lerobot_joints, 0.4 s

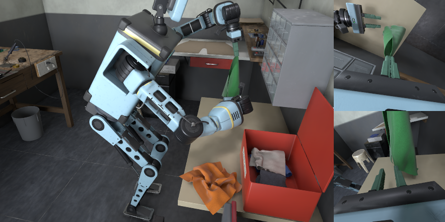R joints 83 22 -60 84 -63 63 -70, 490 56 97, -29 90 -33, 95 30 -1, 26. L joints 144 38 -85 108 98 -97 83, 504 156 314, 26 -2 -97, -22 97 -7, 1. Torso joints 338. Base. Camera 430 -1146 672, -19 85 -49, 97 22 0
{"right_j1.pos": 83.3, "right_j2.pos": 21.9, "right_j3.pos": -60.2, "right_j4.pos": 84.1, "right_j5.pos": -62.9, "right_j6.pos": 62.5, "right_j7.pos": -69.6, "right_grip.pos": 24, "left_j1.pos": 143.8, "left_j2.pos": 38.3, "left_j3.pos": -84.6, "left_j4.pos": 107.5, "left_j5.pos": 98.4, "left_j6.pos": -96.8, "left_j7.pos": 83.5, "left_grip.pos": 1, "t1.pos": 338.3, "forward.pos": 0.0, "left.pos": 0.0, "turn_left.pos": 0.0}

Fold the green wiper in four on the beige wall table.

{"right_j1.pos": 86.2, "right_j2.pos": 15.1, "right_j3.pos": -60.9, "right_j4.pos": 74.1, "right_j5.pos": -61.6, "right_j6.pos": 67.7, "right_j7.pos": -74.2, "right_grip.pos": 24, "left_j1.pos": 143.8, "left_j2.pos": 38.3, "left_j3.pos": -84.5, "left_j4.pos": 107.6, "left_j5.pos": 98.4, "left_j6.pos": -96.7, "left_j7.pos": 83.5, "left_grip.pos": 2, "t1.pos": 338.3, "forward.pos": -0.2, "left.pos": 0.0, "turn_left.pos": 0.0}
